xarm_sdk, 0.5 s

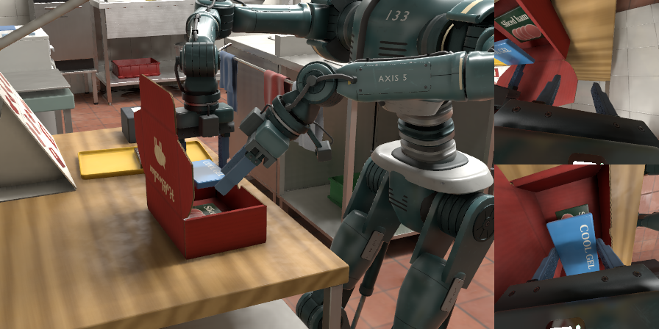R 502 -14 117, 0 0 -100, -100 4 0, 70. L 542 177 173, 56 -39 -73, 55 84 -2, 58. Base. Camera 930 996 523, -43 -84 -34, -89 46 0
right.set_servo_cartesian([501.7, -13.5, 116.9, -180.0, -0.2, -92.5])
right.set_gripper_position(538)
left.set_servo_cartesian([541.8, 176.9, 173.0, -178.4, 43.1, 148.0])
left.set_gripper_position(452)
base.move(0.0, 0.0, 0.0)

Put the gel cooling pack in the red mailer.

right.set_servo_cartesian([501.6, -14.5, 35.4, -180.1, -0.2, -92.4])
right.set_gripper_position(522)
left.set_servo_cartesian([541.8, 176.9, 172.9, -178.4, 43.1, 148.0])
base.move(-0.1, -0.1, 0.0)
